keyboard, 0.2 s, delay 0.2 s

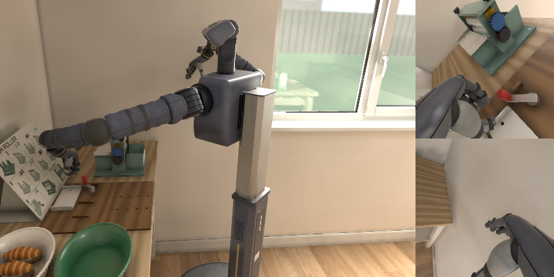R -58 315 1842, 0 100 0, -82 0 58, 96, tips 15 -12 123, 21 106 124, 4 106 125, -13 107 122, -28 104 102. L -559 646 1263, 0 100 0, -12 0 -99, 24, tips 15 -27 124, 21 -67 125, 4 -67 125, -13 -67 122, -28 -69 109. Base. Camera 731, 1 34 94, 100 -4 0

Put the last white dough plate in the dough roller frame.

L> f21 x1 middle 0 2 0 ring 0 2 0 little 0 1 0
